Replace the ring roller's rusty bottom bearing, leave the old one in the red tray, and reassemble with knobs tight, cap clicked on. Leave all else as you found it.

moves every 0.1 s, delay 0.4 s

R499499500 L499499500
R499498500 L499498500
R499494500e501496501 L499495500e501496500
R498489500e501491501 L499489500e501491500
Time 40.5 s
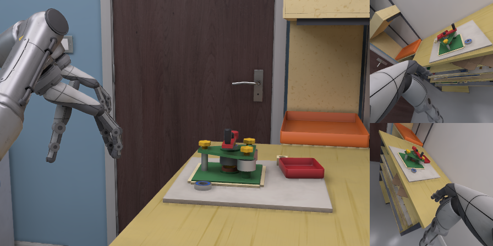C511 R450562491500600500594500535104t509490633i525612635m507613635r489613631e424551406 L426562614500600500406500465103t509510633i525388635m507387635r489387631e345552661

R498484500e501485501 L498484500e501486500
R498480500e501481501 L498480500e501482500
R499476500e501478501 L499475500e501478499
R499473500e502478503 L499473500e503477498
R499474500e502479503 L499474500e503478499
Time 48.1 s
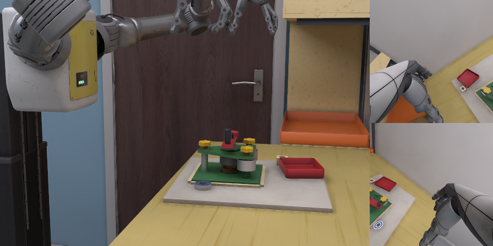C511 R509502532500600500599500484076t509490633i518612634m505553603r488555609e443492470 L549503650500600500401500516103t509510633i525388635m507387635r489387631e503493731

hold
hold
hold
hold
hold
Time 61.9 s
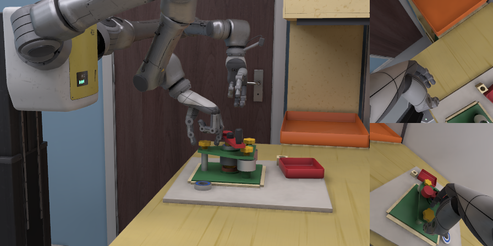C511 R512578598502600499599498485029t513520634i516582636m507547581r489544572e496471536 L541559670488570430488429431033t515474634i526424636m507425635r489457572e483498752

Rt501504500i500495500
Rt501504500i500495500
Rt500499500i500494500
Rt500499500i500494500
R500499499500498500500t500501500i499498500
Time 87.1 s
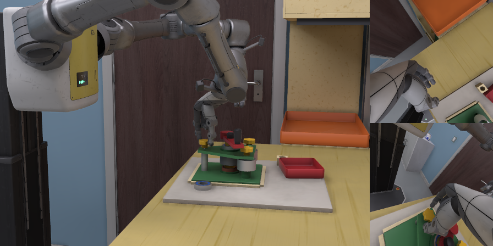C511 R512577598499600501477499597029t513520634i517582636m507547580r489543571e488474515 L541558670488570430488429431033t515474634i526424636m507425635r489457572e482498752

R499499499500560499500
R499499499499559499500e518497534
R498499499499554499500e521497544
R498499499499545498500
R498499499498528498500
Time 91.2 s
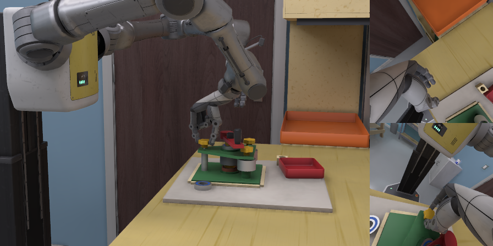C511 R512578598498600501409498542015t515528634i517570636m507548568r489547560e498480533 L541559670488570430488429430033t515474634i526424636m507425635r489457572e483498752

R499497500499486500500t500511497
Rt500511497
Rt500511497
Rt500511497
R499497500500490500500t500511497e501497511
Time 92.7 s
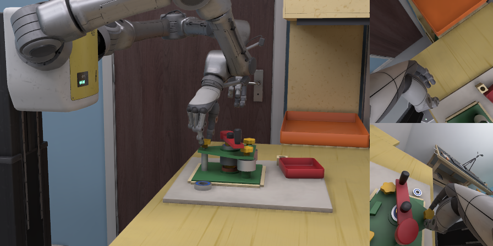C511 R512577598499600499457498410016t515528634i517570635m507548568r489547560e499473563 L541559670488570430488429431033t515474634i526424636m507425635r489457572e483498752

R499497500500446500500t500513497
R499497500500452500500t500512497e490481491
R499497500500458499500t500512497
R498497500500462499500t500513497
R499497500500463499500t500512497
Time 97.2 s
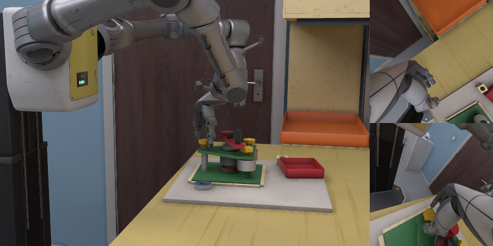C511 R512577598499600501478499598029t513519634i516582635m506547580r489544571e488476513 L541558670488570430488429431033t515474634i526424636m507425635r489457572e482498752

R499499500500560498500
R499499499499557498500e517496534
R498499498499550499500e518496541
R498499498499536499500
R498499499499518498500
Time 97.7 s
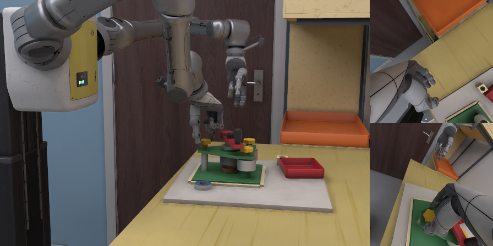C511 R512577599500600502576498566029t513519634i516582635m506547580r489544571e486467516 L541558670488570430488429431033t515474634i526424636m507425635r489457572e483498752

hold
hold
hold
R500500499499499500500t500504500i500496500
R501500498499498500500t501505500i500495500
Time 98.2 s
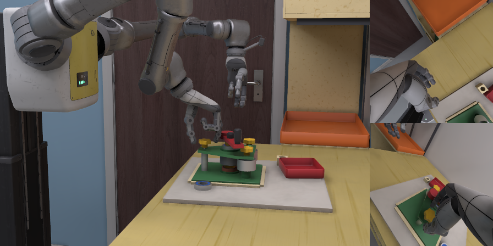C511 R512577599502600501598498518029t513519634i516582635m506547580r489544571e491467529 L541559670488570430488429431033t515474634i526424636m507425635r489457572e483498752

R501500498500499500500t501505500i500495500
Rt501504500i500495500
Rt501504500i500495500
Rt501504500i500495500
Rt500499500i500495500
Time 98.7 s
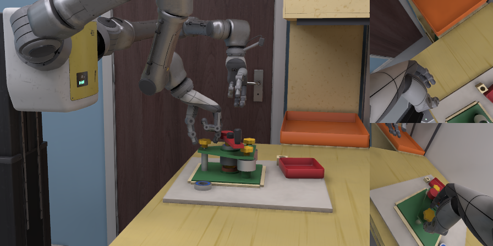C511 R512577598502600500598498520023t514524634i516578635m506547580r489544571e491467529 L541559670488570430488429431033t515474634i526424636m507425635r489457572e483498752

Rt500499500i500495500
Ri500494500
R499499500500497500500i500494500
R498499500500482500500t500505499i500496499e494501484
R498499500500464500500t501510498i501492497m500500498r500500497
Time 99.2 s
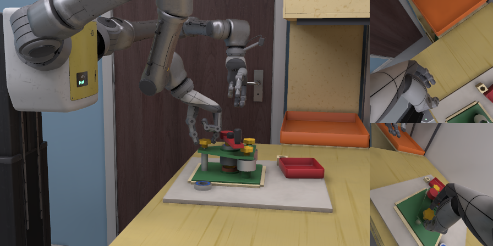C511 R512577598502600500598498520018t514525634i517572636m506547580r489544571e491467528 L541558670488570430488429431033t515474634i526424636m507425635r489457572e483498752

R498500499501451500500t501514497i502489496m500500496e483505461
R498499499501444500500t501512497r500500497
R498499498500441500500t501513497i502489497m500500497r500500497
R498499499500440500500t501512498m500500497r500500497
R498499498501440501500t501512498m500500497r500500497
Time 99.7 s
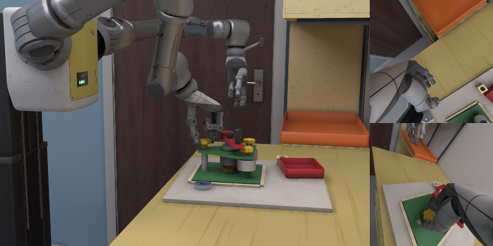C511 R512577599502600501580498559016t515526634i516569635m507547578r489544569e487467518 L541558670488570430488429431033t515474634i526424636m507425635r489457572e483498752

R499499498501441501500t501512498m500500497r500501497
R499499498500441501500t500512498m500500497r500501497
R499499499500441501500t500511498m500500497r500501497
R499499499500444501500t500511498m500500497r500501497
R499498499499448501500t500511497m500500497
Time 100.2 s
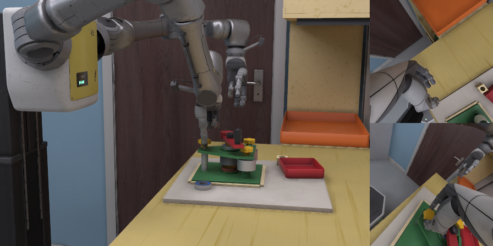C511 R512577598501600502498498600015t515527634i517570635m507547574r489544565e485473511 L541559670489570430488429431033t515474634i526424636m507425635r489457572e482498752

R499498499499454501500t500511497m500501498r500501499
R499498499499459500500t500511498m500501498
R499497499499462500500t500511498
R499497499499463500500t500511498
R499498500499464500500t500511497i501487496
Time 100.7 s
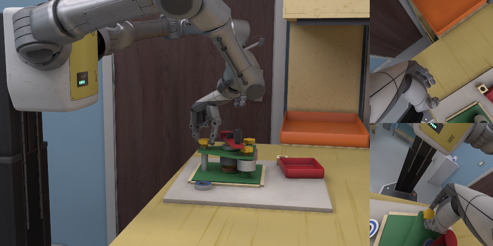C511 R512577598498600501411498546015t515528634i517570636m507548569r489546561e497481530 L541559670488570430488429431033t515474634i526424636m507425635r489457572e483498752

R499499500499467500500t500511497e506499532
R499499500499479500500t501512497
Rt501512497i502489497
R498499500500499500500t501512497
Rt501512497
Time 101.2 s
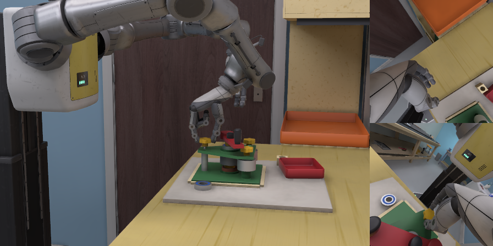C511 R512577597498600500402498483016t515527634i516569635m507548567r489546561e500481545 L541559670488570430488429430033t515474634i526424636m507425635r489457572e483498752

R499499499t500512498
R499495499t500512498
R498490499t500512498
R497484496t500512497
R495480489500499500500t500512497
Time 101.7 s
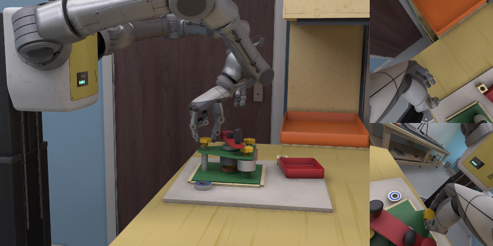C511 R512576597498600499403498476016t515527634i517569635m507548567r489546561e501480548 L541558670488570430488429431033t515474634i526424636m507425635r489457572e483498752

R491485477500498500500t500512497
R486494464500497500500t500512497
R482501451500497500500t500512497e488491465
R479503442500496500500t500512497e484490460
R477505438500496500500t500512497e481492457
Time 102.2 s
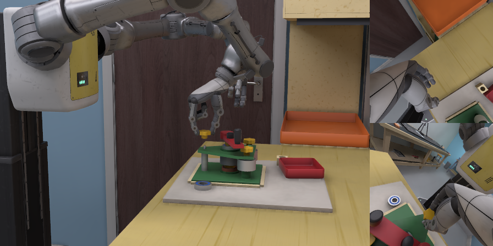C511 R510569593498600499403498474016t515527634i517569635m507548567r489546561e498475543 L541559670488570430488429431033t515474634i526424636m507425635r489457572e483498752

R476508438500496501500t500512497e480496458
R479515446499496501500t500512497e484505464
R484525457499496501500t500512498e490521467
R490536474t500512498e500532479
R495543487t500512497e508533494
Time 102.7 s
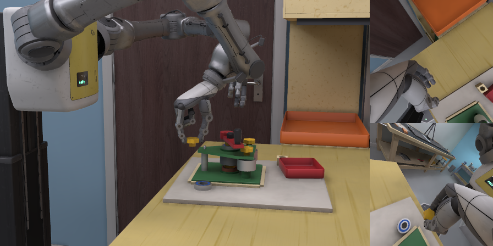C511 R501572564499600500405499468016t515527634i517569635m507548567r489546561e489470521 L541558670488570430488429431033t515474634i526424636m507425635r489457572e482498752

R498541496t500512497
R499533499t500512497
R498522500t500512497
R498514499500500499500t500512497
Rt500512497
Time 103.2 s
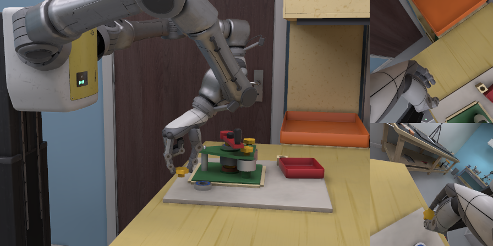C511 R496590552497600499407497465016t515527634i517569635m507548567r489546561e489483512 L541559670488570430488429430033t515474634i526424636m507425635r489457572e482498752

R499501499t500512497
Rt500512497
Rt500512498
Rt500509498i501492498
R499499500500499500500t500503499i500497499
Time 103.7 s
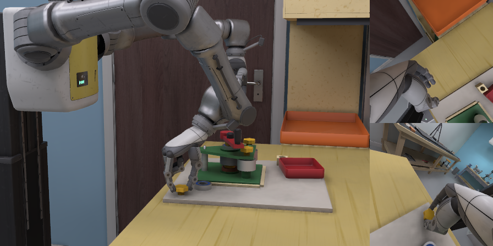C511 R496597552498600499407498465016t515527634i517569635m507548567r489546561e491488513 L541558670488570430488429431033t515474634i526424636m507425635r489457572e482498752

Rt500500499i500501500
Rt500499500
R498499499500501499500i500501500
R498494499t500499500
R499487499t499497500i500503500
R499476499t499494500i500508500m500499504r500499503
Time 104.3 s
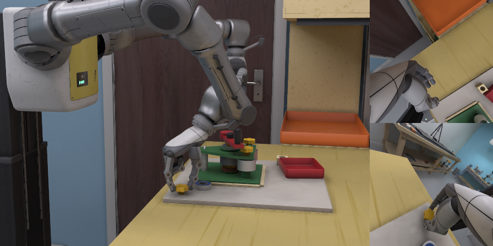C511 R496597552498600499407497464018t514525634i517571635m507548567r489546561e491488514 L541559670488570430488429431033t515474634i526424636m507425635r489457572e482498752

R499465500t499494500i500510500m500499506r500499506
R500454501500503500500m500500507r500499506
R503448503500508501500t500499500m500500507r500499506e486469495
R507448508500518501500m500500506r500499505
R512453514500528500500t500501500m500499505
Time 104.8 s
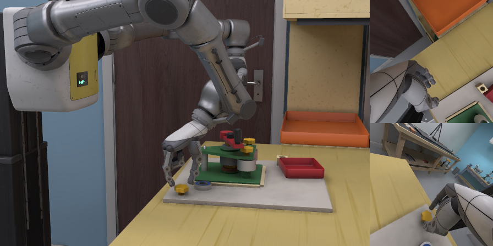C511 R496590552499600499407498464025t514521634i517577635m507548570r489545562e488481511 L541559670488570430488429431033t515474634i526424636m507425635r489457572e482498752

R518464520500541500500r500499502
R523476525501552500500m500500501e492499490
R526488527501558500500e493504488
R527495528501559500500e492505487
R527498529501560499500e490503486
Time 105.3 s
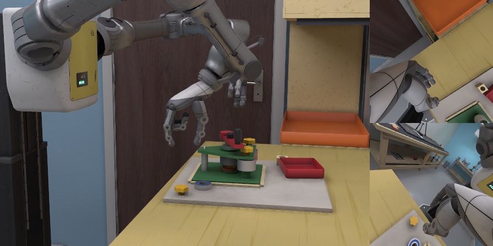C511 R500565557499600499400499494029t513519634i516582635m507547580r489544571e481469507 L541558670488570430488429431033t515474634i526424636m507425635r489457572e482498752

R526498529501560499500e488499487
R526498529501560499500e489494491
R527499529501561499500
R527498530501561498500
R527498531501560498500
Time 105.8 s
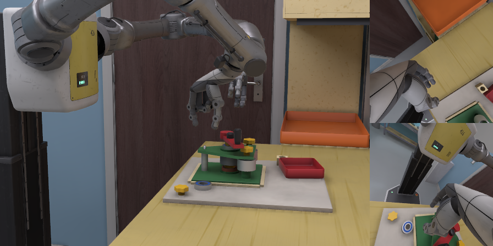C511 R514560572498600500444499583029t513519634i517582635m507547580r489543571e476469501 L541558670488570430488429431033t515474634i526424636m507425635r489457572e482498752

R526498531501560498500
R526498531500560498500
R526497530500559498500
R526498527499557498500e515470592
R523501523499552498500e514487581
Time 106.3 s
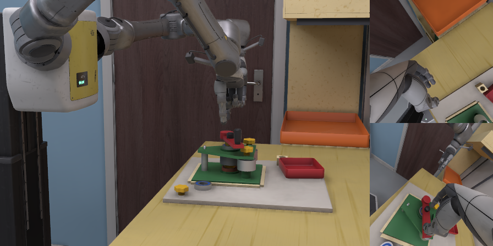C511 R528559588499600501545499589029t513519634i517582635m507547580r489543571e477455512 L541558669488571430488429430033t515474634i526424636m507425635r489457572e482498752

R519507519499545498500e516504563
R513518513499533498500e522523536
R507529508498521499500e527538513
R503537503499510499500e529548494
R500538500e527551484
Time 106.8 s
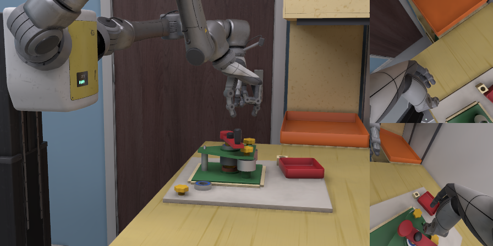C511 R541559603501600501599499511029t513519634i517582635m507547580r489543571e483443552 L541559670488570430488429431033t515474634i526424636m507425635r489457572e483498752

R499530499500501499500e520543484
R498519500e513531489
R498509500
hold
hold
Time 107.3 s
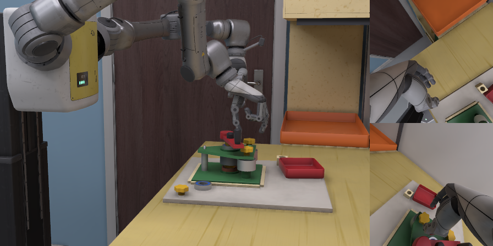C511 R544575606502600500599498485029t513519634i517582635m507547580r489543571e495463550 L541558670488570430488429430033t515474634i526424636m507425635r489457572e483498752

hold
hold
hold
hold
R499498499
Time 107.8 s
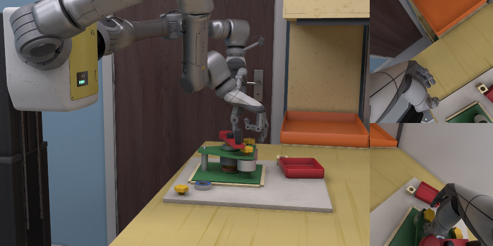C511 R544579606502600500599498484029t513519634i517582635m507547580r489543571e497467548 L541559670488570430488429431033t515474634i526424636m507425635r489457572e483498752

hold
R499499499
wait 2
R498499499t501503500i500497500
Rt501504500i500495500
R498499499
R498499499500501500500t501503500i500495500
Rt501503500i500495500
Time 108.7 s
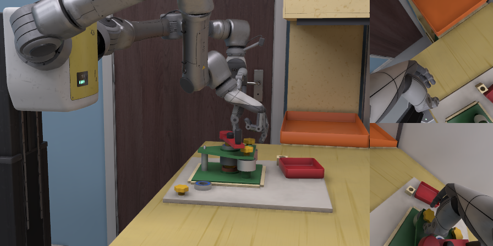C511 R544579606502600500599498484028t514520634i517581635m507547580r489543571e496467548 L541559670488570430488429431033t515474634i526424636m507425635r489457572e483498752

Ri499495500
Rt500503500i499495500
Rt501503501i500495500
Ri500494500
R499499499500497500500t500505499i501493498
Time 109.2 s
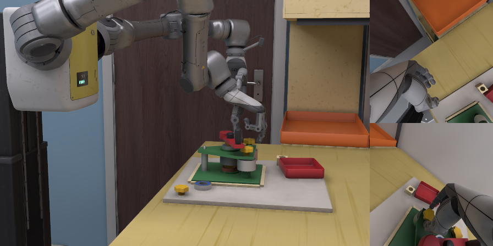C511 R544578606502600500599498483020t514525634i517574635m507547580r489543571e496467548 L541559670488570430488429431033t515474634i526424636m507425635r489457572e483498752

R499499499500485500500t501518494i503481493m500500498r500501497
R498500499500472500500t503531489i506469487m500500496r500500497
R498499499500465500500t504535486i507466484r500500497e496508468
R498498499501463500500t504535487i507466485m500500497r500500497
R498499499501462500500t504535487m500500497r500500497e495510471
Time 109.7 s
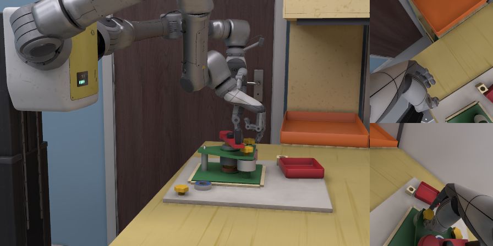C511 R544578606502600499600498492015t515527634i516570635m507547580r489543571e496467546 L541559670488570430488429431033t515474634i526424636m507425635r489457572e483498752

R498499499501462500500t504535487m500500497r500500497
R498499499501463500500t504535486m500500497r500501497
R498499499501463501500t504534486m500500497r500501497
R498499499500461501500t504534486i507465484m500500497r500501497
R498499500500459500500t504534487m500500497
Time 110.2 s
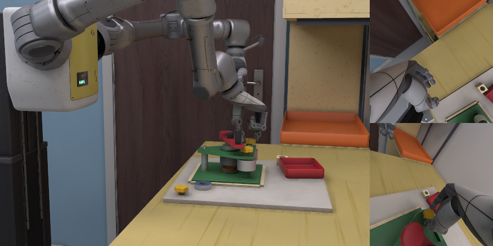C511 R544579606502600500584498554014t515529634i516569635m507547574r489544565e494471531 L541558670488570430488429431033t515474634i526424636m507425635r489457572e482498752

R498499500501453500500t503534487m500500497r500501498
R498499499501445501500t504534487m500501498
R498499499500441501500t504534486r500501499
R498499499500441501500t504534487m500501499e519535535
R498499499499441501500t504534487
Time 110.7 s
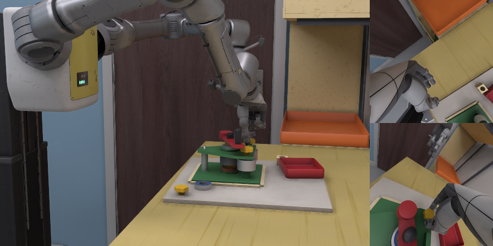C511 R544578606502600502526498597014t515529634i516569635m507547569r489545561e494476527 L541558670488570430488429431033t515474634i526424636m507425635r489457572e482498752

R498499498499441501500t504534486e516541549
R498499499499441500500t503534487
R498500498499441500500t503534487e509537558
R498500498499441500500t503534487
R498500498499441500500t503534487
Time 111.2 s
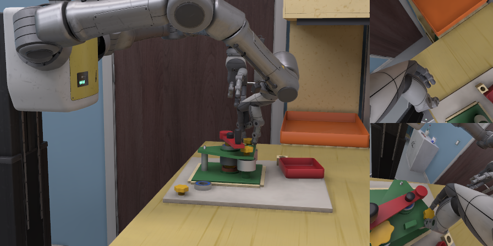C511 R544578606499600502427498569014t515529634i516569635m507549568r489546560e502491545 L541559670489570430488429430033t515474634i526424636m507425635r489457572e482498752

R499499499498441500500t503534487
R499499499498441499500t503534487
R499499498499441499500t503534487
R499500498499440500500t503534487e494475516
R499500498499441500500t503534486
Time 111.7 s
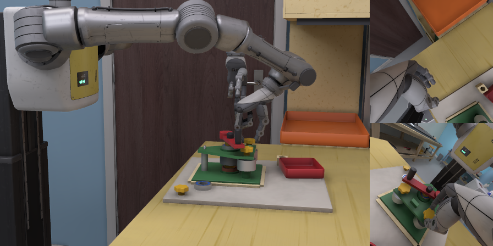C511 R544578606498600501405498470014t515529634i516569635m507549568r489546560e504499571 L541559670488570430488429431033t515474634i526424636m507425635r489457572e483498752

R499500498499441500500t503535486e495472496
R500499499500441499500t503535486
R500499499500441499500t503535487i506467485
R499499500500441500500t503535487
R500500500499442500500t503535487
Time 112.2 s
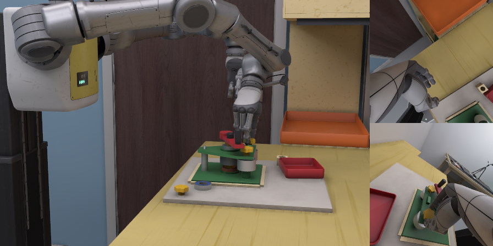C511 R544578605499600498481498402015t515528634i516568635m507549567r489546560e501484577 L541559670488570430488429431033t515474634i526424636m507425635r489457572e483498752

R500500500500442500500t503536486
R499500500500443500500t504536486
R499500500501447500500t504536486e494484470
R498500500501455500500t504535486
R498500500501473500500t504535486
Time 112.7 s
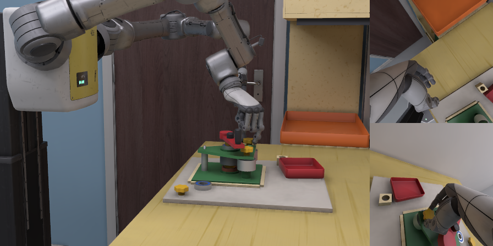C511 R544578606501600498577498436015t515528634i518568635m507549567r489546560e497468567 L541558670488570430488429431033t515474634i526424636m507425635r489457572e483498752

Rt504535486
Rt504535486
Rt504535486
Rt503527491i504474489
R499499499500502500500t501509498i501491497
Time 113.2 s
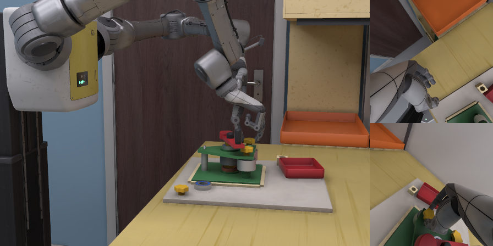C511 R544578606502600500600498495014t515529634i518569635m507549567r489546560e495462556 L541559670488570430488429431033t515474634i526424636m507425635r489457572e483498752

R499499500500503500500t500499500i499500500
R499499501501504500500i496501500
R499499500501504500500t500499500
R498498499500504500500i499500500
R498497499500508500500t500498500i500502500
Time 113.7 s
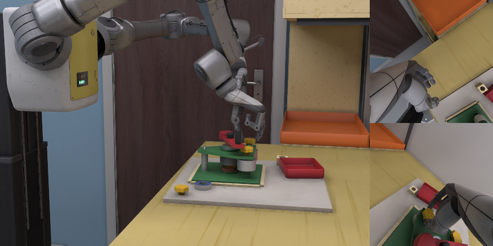C511 R544578606502600499600498494016t515528634i519570636m507549567r489546560e495462556 L541558670488570430488429431033t515474634i526424636m507425635r489457572e483498752

R498496499500522500500t499495500i499507500m500499504r500499503
R499496499500538500500t499493500i499511499m500499506r500499506
R499497500500550500500m500500506r500499506
R499499500500557500500i499504499m500500507r500499506
R499500500499559500500m499500506r500499505e509530533
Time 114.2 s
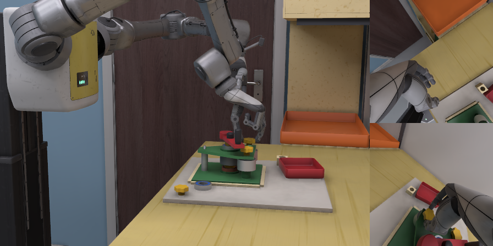C511 R544577606502600500597498477021t514524634i518574636m507548568r489546561e495462559 L541558670488570430488429430033t515474634i526424636m507425635r489457572e483498752

R499500499499560500500i500499500m499499505
R499499499500560500500
R499500498500559500500
R499500498500559500500r500500501
R498500498500559500500
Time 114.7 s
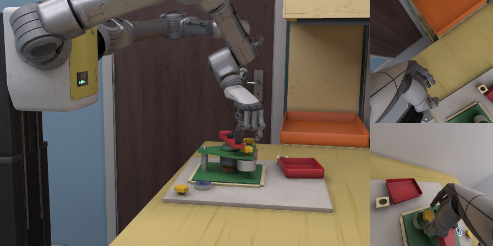C511 R544577606501600498534498406030t513519634i516582635m506547579r489544570e499474574 L541559670488570430488429431033t515474634i526424636m507425635r489457572e483498752

R498500498500559500500
R498500498501559500500
R498500498501560500500
R498499497501559500500
R497500497501559500500e502514462 Le502502498
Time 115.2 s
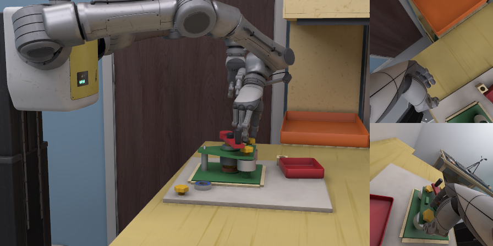C511 R544577606499600498435498424029t513519634i517582635m506547580r489544571e503495576 L541559670489570430488429430033t515474634i526424636m507425635r489457572e483498752

R497500497501560500500
R498499498501560500500
R498498498501561500500
R498498498501560500500e487489435
R497498499502560500500
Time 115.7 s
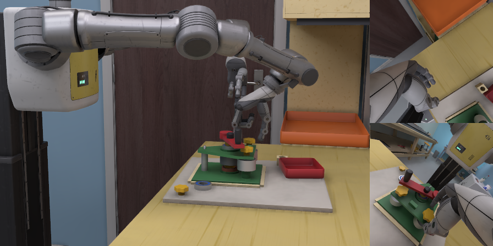C511 R544577606499600499402499520029t513519634i517582635m506547580r489544571e504503558 L541559670488570430488429431033t515474634i526424636m507425635r489457572e483498752

R497498499502560499500
R498498500502561499500e481472459
R498499500502560499500
R498499501501560499500
R498498502501559499500
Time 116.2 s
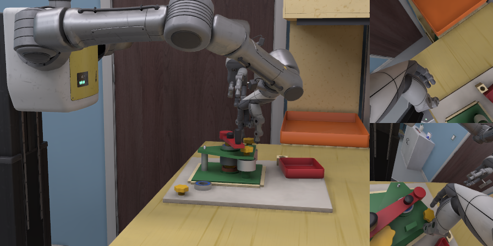C511 R543577606499600500471500596029t513519634i517582635m506547580r489544571e498495526 L541558670488570430488429431033t515474634i526424636m507425635r489457572e482498752

R498497502501559499500
R500497501501560498500e498443573
R502497498499560498500e498465566
R500500493497554499500e501486548
R498501493497545499500e504501532
